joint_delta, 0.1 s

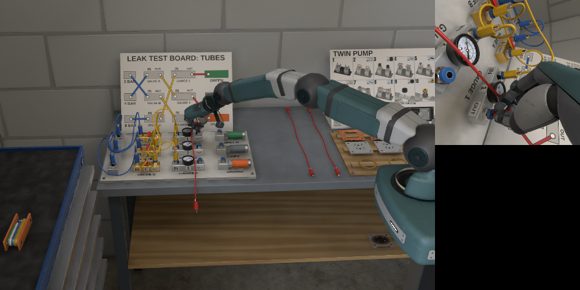R joints 49 78 38 17 -44, 590 -626 874, -13 -49 -86, 97 -26 1, 0, tips 15 40 123, 23 51 125, 4 59 126. Torso joints 661. Base. Camera 633 1034 1797, -6 -85 -52, -100 7 0

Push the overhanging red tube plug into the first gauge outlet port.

R502522477506499499t503525489i497488495m501484492 B500500500
